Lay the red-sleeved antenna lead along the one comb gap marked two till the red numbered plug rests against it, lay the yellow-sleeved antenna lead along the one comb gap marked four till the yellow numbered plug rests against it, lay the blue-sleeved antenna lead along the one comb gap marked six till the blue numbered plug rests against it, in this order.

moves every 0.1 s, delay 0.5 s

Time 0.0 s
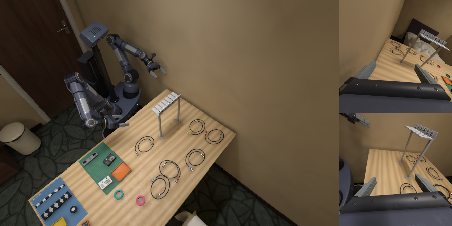C554 R420762432579543544558471424110e343704469 L481756538567533434442468425110e375722615

hold
R500498500 L500498500
R500494500e500494500 L500494500e500494500
R500488500e500488500 L500489500e500488501
R500483501e500482500 L500483501e501482501
R500479501e500479500 L500479501e500479500
R500474500e499477501 L500473501e498476498
R500471500e499477502 L500471500e497476496
R499474500e499478502 L500474500e498477497
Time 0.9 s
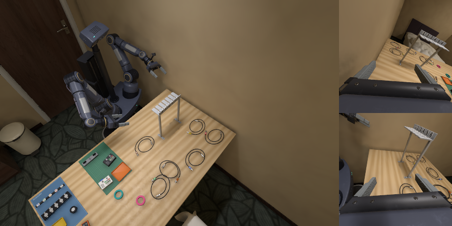C554 R420759432579543544558471424110e343702470 L481754537567533434442468425110e375720614

R499477500e500478501 L500478500e500478500
R500478500e500478500 L500478500e500478501
R501478500e500478500 L500478500e500479500
R500480500e500479499 L500479500e500479500
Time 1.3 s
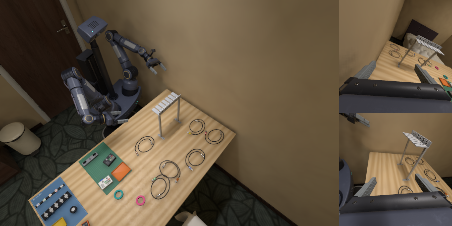C554 R420749432579543544558471424110e342693470 L481743538567533434442469425110e374710614

R500479500e500479500 L500479500e500479500
R500480500e500479500 L500480500e501479501
R500478500e500479500 L500479500e500479501
R500478501e500479500 L500479500e500479500
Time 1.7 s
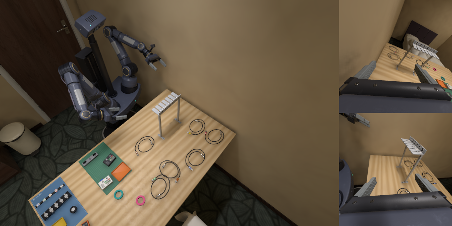C554 R420739432579543544558471424110e342684470 L481734538567533434442468425110e374701613

R500478501e500479500 L499478500e499479500
R500480500e500478500 L499479500e500479501
R500479500e500478499 L500479500e500478501
R500478500e500478500 L501478501e501478500
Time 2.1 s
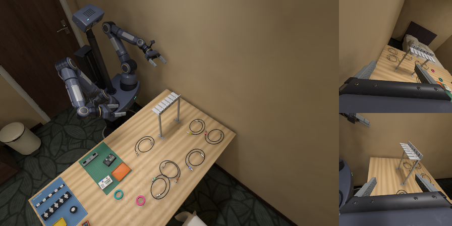C554 R420731432579543544558471424110e342675470 L481725538567533434442468425110e374692613

R500478500e500478500 L500479501e500479500
R500479500e501478500 L500479500e500479501
R500482500e501479499 L500482500e502480502
R500487501e501481498 L500487500e503482504
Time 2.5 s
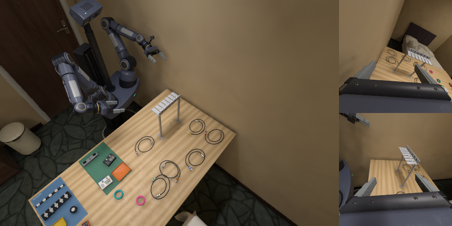C554 R420722432579543544558471424110e342666470 L481717537567533434442468425110e374684613

R500493501e501488498 L500493500e502489503
Le501496501
L500499500
hold
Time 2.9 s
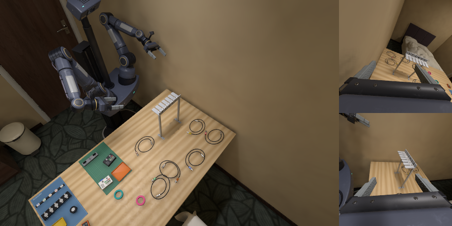C554 R420713432579543544558471424110e343657470 L481708538567533434442468425110e374675614

hold
hold
B503498497
R500499500 B511493490
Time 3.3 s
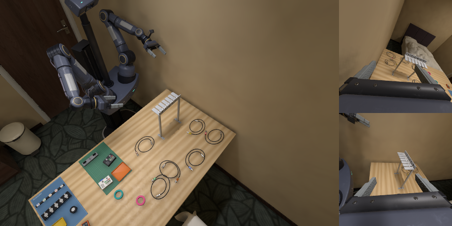C554 R420712432579543544558471424110e343654469 L481707537567533434442468425110e375672615

B523485479
B535478468
B544471458
B550467452
B551465451
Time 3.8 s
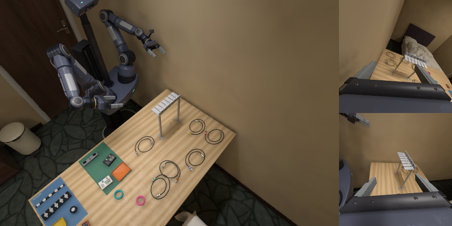C554 R420712431579543544558470424110e343654468 L481706537567533433441468426110e377672613

B551465451
B547468455
B542473460
B532480470
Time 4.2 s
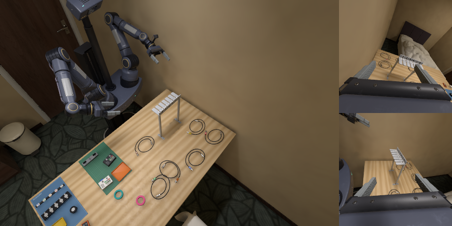C554 R419712411583543535550471419110e346654454 L490707510560533427434468432110e396672594

B522486480
B509494492
hold
hold
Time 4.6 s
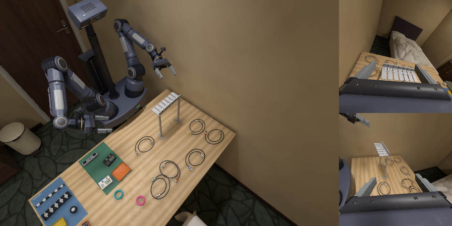C554 R414712383587543524539471412110e348654438 L498706472549533420425469441110e415672570

hold
hold
hold
hold
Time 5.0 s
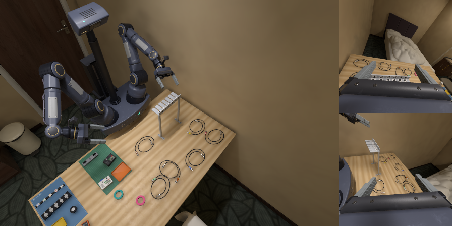C554 R411712374588543520534471411110e348654433 L499706458545533417423469445110e419672563

L501501500501500500460
L507505497504501499460
L514510494508503498460
L521516490513504498460
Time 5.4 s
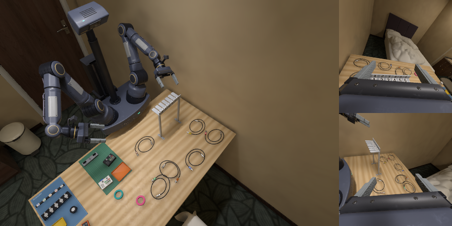C554 R411712375588543520534471411110e348654433 L499706459546533417423468445110e420672563

L526520488516505497460
L529523487517506497460
L531523487517507497463
L532525487518508497500
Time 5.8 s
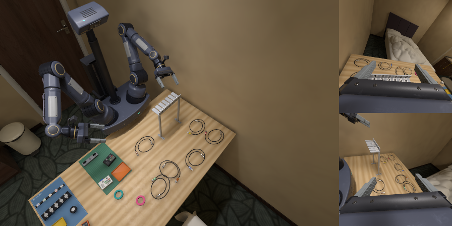C554 R411712375588543520534471411110e348654433 L501708458545536418422471444100e423669560

L532525487518508497500
L531526487518508498500
L532527487517509498500
L533528487516510498500
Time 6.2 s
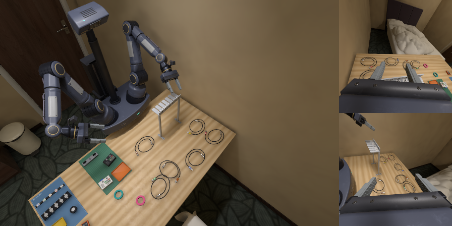C554 R411712375588543520534471411110e348654433 L512716453540552425417487446042e438659547

L534530487516511499500
L535533487516512500500
L536535487516512500500
L536537488514512500500
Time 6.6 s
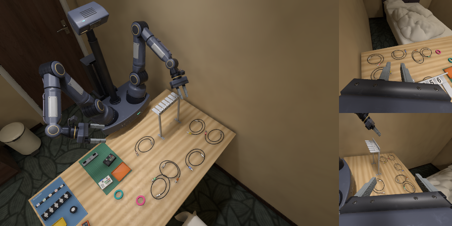C554 R411712375588543520534471411110e348654433 L526727447534569436410503456027e457656533

L536540488513514501500
L534543490511514502500
L531544491510514503500
L528546494508513503500
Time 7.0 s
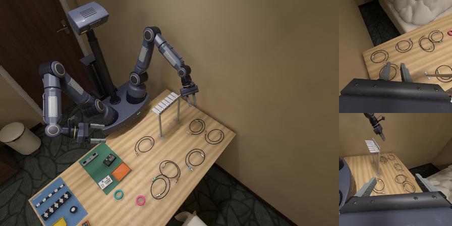C554 R412712374588543520534471411110e348654433 L540741441524582449404512473027e477660519

L527549495506513504500
L524550498505513504500
L521552500504514505500
L516547503503512504500
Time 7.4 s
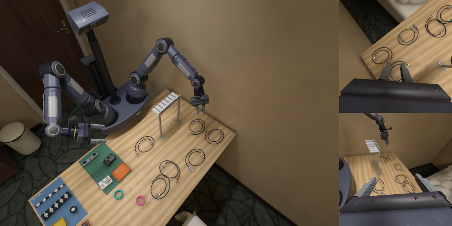C554 R412712374588543520534471411110e348654433 L555758436513591461401512495027e496673505

L511543506502510504500
L505533507501507502500
L500523507
L499512505
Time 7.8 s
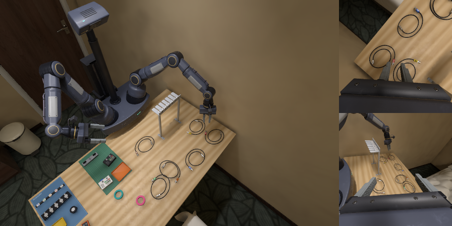C554 R412712375588543520534471411110e348654433 L566779435500595469401505516027e511693495

L499504503
L499499501500500500500
hold
hold
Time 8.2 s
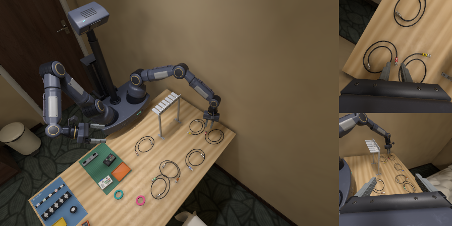C554 R412712375588543520534471411110e348654433 L571796437491596472404500528027e517706493

hold
hold
hold
L499498500
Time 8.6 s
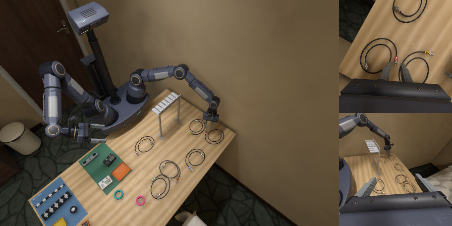C554 R412712375588543520534471411110e348654433 L570798438492596472404500528027e517707493

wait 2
L499499501
hold
L498504500500500500494
L496513498500501500500
L495522497
L496525496500501500500
L496524496500501500500e505518497
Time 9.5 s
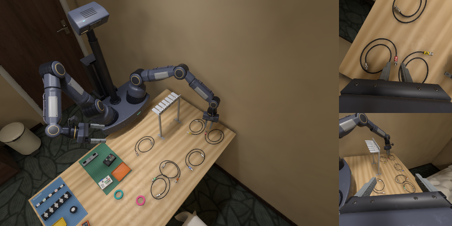C554 R412712375588543520534471411110e348654433 L570798438492596472404500528027e517706493

L497521496
L499514498
hold
hold
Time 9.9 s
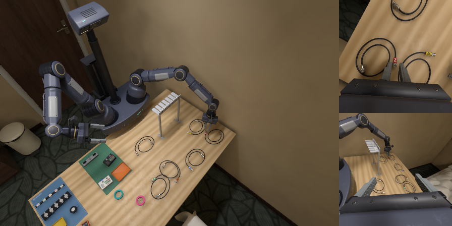C554 R412712375588543520534471411110e348654433 L569805436491596472404500530021e518711492

L499499501
hold
L499501500
L499503500
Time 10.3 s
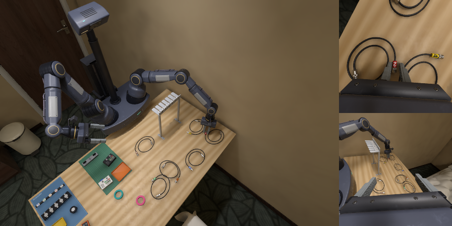C554 R412712375588543520534471411110e348654433 L568812435491596472405500530021e519716491

L499504500
L500504501500500499500
L500503501
L499503501
L499504500
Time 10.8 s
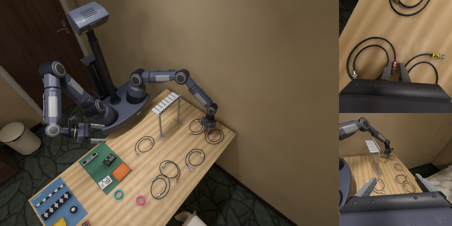C554 R412712375588543520534471411110e348654433 L568813435491596472405500530021e519716491

L499504500
L499499500
hold
hold
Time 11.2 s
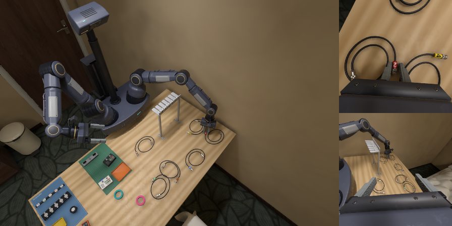C554 R412712375588543520534471411110e348654433 L568815435492596472405500530021e519717491

hold
hold
hold
L501499500500500500479
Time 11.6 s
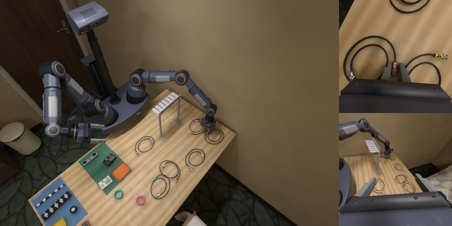C554 R412712375588543520534471411110e348654433 L568815435491596472405500530021e519717490

L501498500
L501498500
L501498500499500500500
L501499500
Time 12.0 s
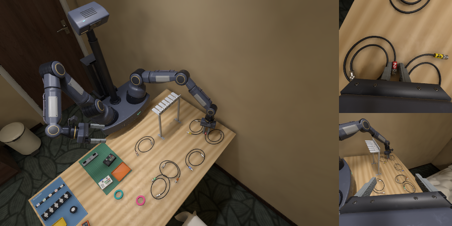C554 R412712375588543520534471411110e348654433 L568815435492596472405500530021e519717490

hold
hold
hold
hold
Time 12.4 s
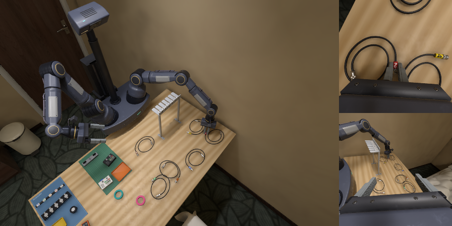C554 R412712375588543520534471411110e348654433 L569815435491596472405500530012e519718490

hold
L499487501
L499473501
L500457501500502496500
L500449502501505492500
L501443502501507487500
L501442502502508484500
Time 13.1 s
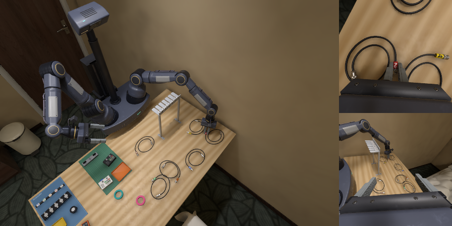C554 R412712375588543520534471411110e348654433 L569814435491596472405500530012e519717491

L500441502503509483500
L501440502503510483500
L502439503503510483500e474462510
L502440503504509483500e474467510
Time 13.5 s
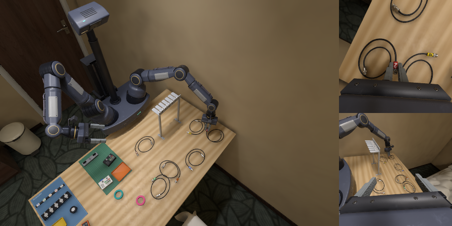C554 R412712375588543520534471411110e348654433 L569796435498596472406508534012e514700493

L502440503505509483500e474470509
L501440503505509484500e474474508
L501439503505508485500e476477508
L501439503506508485500
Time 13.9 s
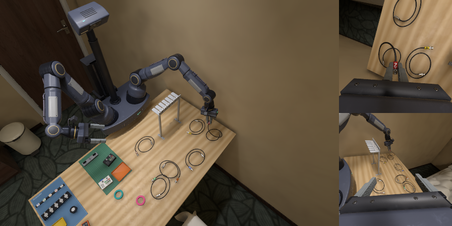C554 R411712375588543520534471411110e348654433 L570772436518595475416528547012e503682497

L502439503506508486500
L501438502506508486500
L501439502506507487500
L501440502506507488500
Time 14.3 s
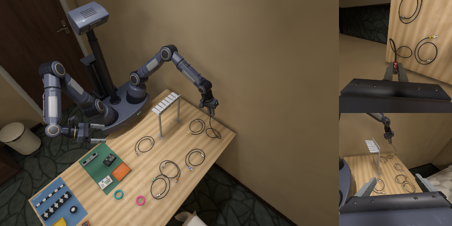C554 R412712374588543520534471411110e348654433 L571748437537590477432543559012e492670501

L501440502507507488500
L500439502507507488500
L500441502506507490500
L500439502506507490500
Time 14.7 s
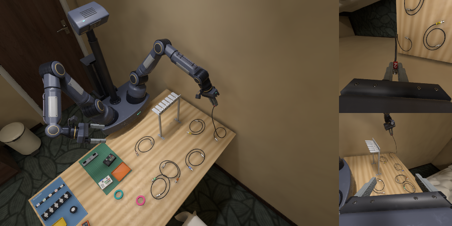C554 R411712375588543520534471411110e348654433 L572722438552583480449549570012e484664504

L499439503507506490500
L497440506507506491500
L494443512506506491500
L491446521506506492500
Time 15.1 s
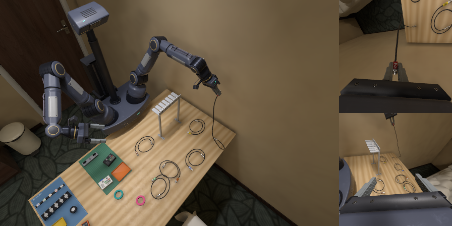C554 R411712374588543520534471411110e348654433 L572697438563575482465549580012e480661504

L485455532506506492500
L480465541506506493500
L477480546506506494500
L476490547506505495500
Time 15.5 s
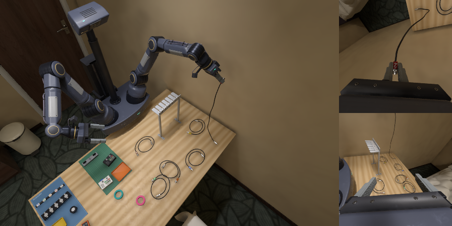C554 R411712374588543520534471411110e348654433 L572672440571568482479545587012e478660502

L478497543505504495500
L480499538504504496500
L483499533504504498500
L485499529503503498500
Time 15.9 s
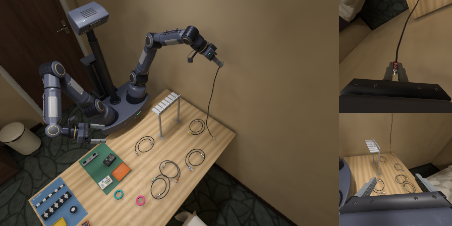C554 R411712375588543520534471411110e348654433 L565656453577562481491539592012e470657515

L488499522502502498500
L491499517502501499500
L495499509
hold
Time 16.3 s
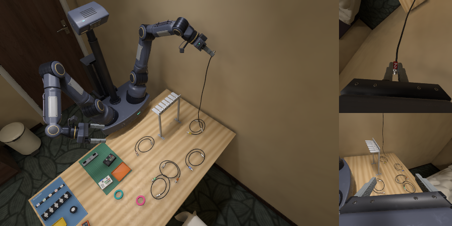C554 R411712375588543520534471411110e348654433 L556654470579558480500532595012e459656532

hold
hold
hold
B492497505
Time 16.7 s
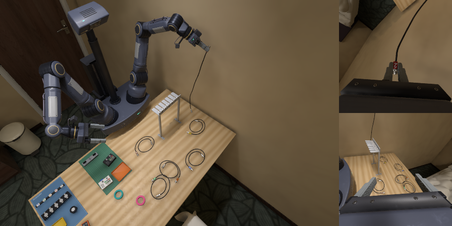C554 R411712375588543520534471411110e348654433 L552654479580557480503529596012e454657538

B478493513
L496498503 B463488522
B454484527
B451482529
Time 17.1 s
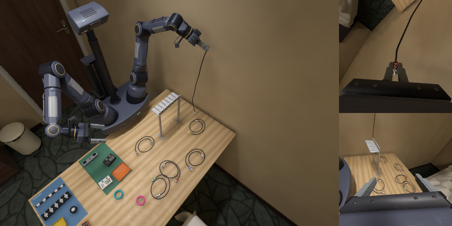C554 R411712375588543520534471411110e348654433 L552654479580557480503529596012e454657538

B454484527
B467489520
L504502499500500500500 B481494512
hold
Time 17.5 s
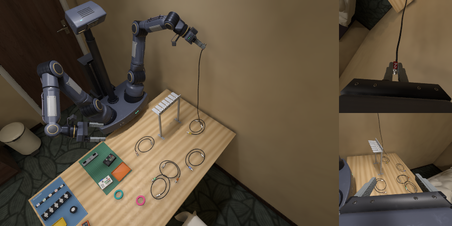C554 R406712380587543524538471412110e338654437 L542654491581557484499529596012e439657547

L505502498
hold
hold
hold
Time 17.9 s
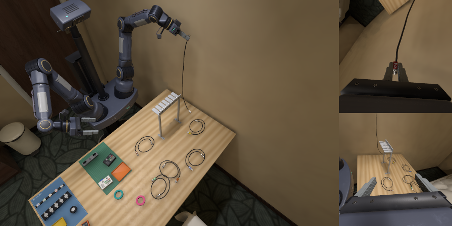C554 R396712388586542530544470415110e327654439 L524653508582556489492529595012e421657555

hold
hold
hold
L488500506499501503500
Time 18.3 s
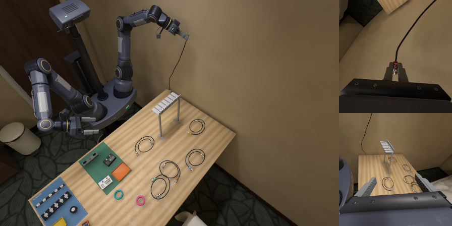C554 R397712388585543530544471415110e327654439 L525654508582557490492529595012e421657555

L475500512499501506500
L460500514498502509500
L451502509498503511500
L448503494498504513500
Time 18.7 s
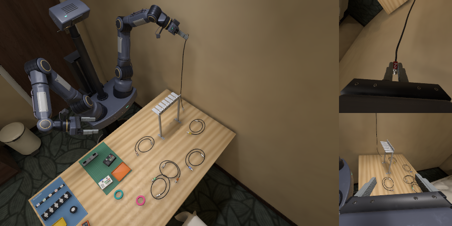C554 R397712388585543530544471415110e327654439 L525654508582557489492529595012e421657555

L451503476498504513500
L460504460499504512500
L469508451499504511500
L476516448499504509500
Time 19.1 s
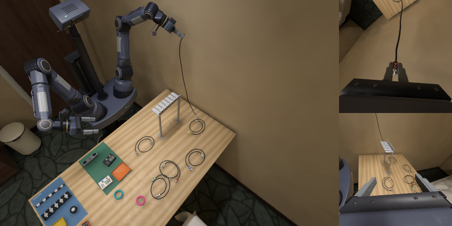C554 R397712388585543530544471415110e327654439 L513654512576563486492531595012e415659561

L481526453500504506500
L486538463501505503500
L491546473502505500500
L496552484503505496500
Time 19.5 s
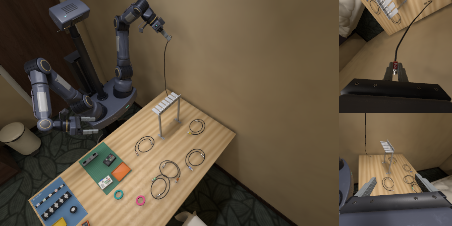C554 R397712388585543530544471415110e327654439 L495656501564575481492531595012e418658559

L500554490504505492500
L501554493506505489500
L502552494508504486500
L502550493509504484500
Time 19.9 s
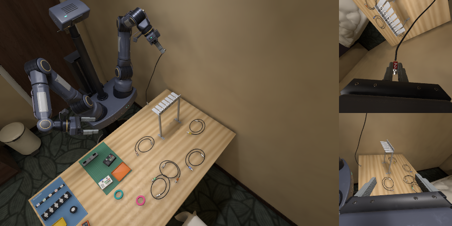C554 R397712388585543530544471415110e327654439 L488669483557579478495530595012e420657557

L502544493509503484500
L502541493509503483500
L502538492509503484500
L503538492507502488500
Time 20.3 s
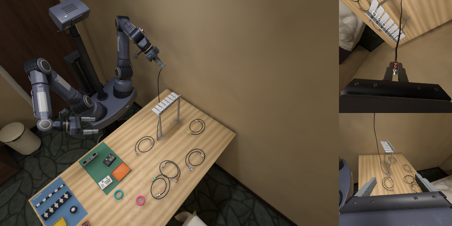C554 R397712388585543530544471415110e327654439 L488691478565573480505522597012e417658560

L504540491504501492500
L505537492502500496500
L506533493
L506526494
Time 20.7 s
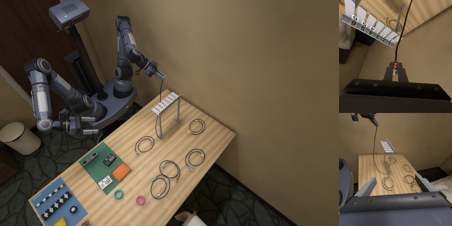C554 R397712388585543530544471415110e327654439 L489710475580558486513507599012e421657555

L504518496
L502510498
hold
L499500501
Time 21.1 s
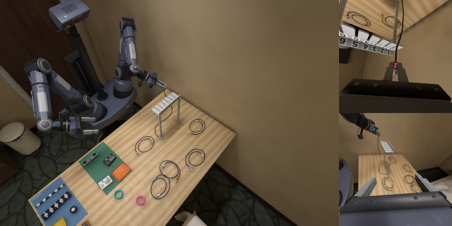C554 R397712388585543530544471415110e327654439 L491726471586550488514499599012e431656543

hold
hold
L502502496
L504505492
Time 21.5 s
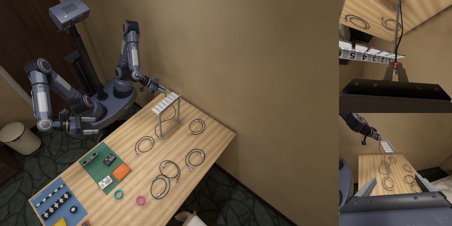C554 R397712388585543530544471415110e327654439 L493732469585550488514500599012e435656539

L508505489
L511503489
L512502489
L512503489
